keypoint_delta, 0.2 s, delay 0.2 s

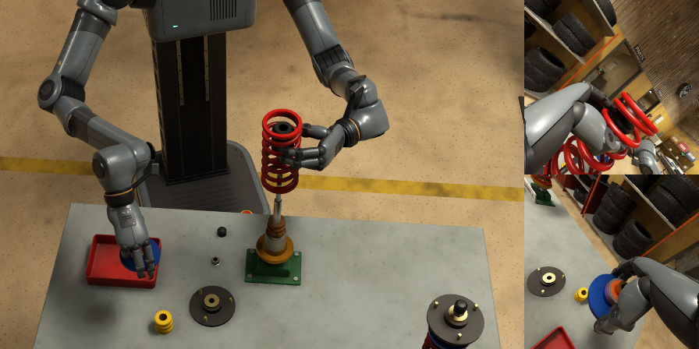R -227 1498 1022, 0 100 0, 33 0 -94, 80, tips 16 1 124, 28 98 125, 6 96 125, -14 42 57. L 81 1253 1130, -100 1 0, 0 10 99, 37, tips 20 -11 124, 25 -66 124, 6 -62 125, -14 -43 56. Base. Camera 1725, 2 77 64, 100 -3 0

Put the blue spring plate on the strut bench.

R438571478506501484494499511t502527499i499485502m500487500r500499500 L519442511497499471502502500t502462492i500511497m500528483r500500501 B500500500
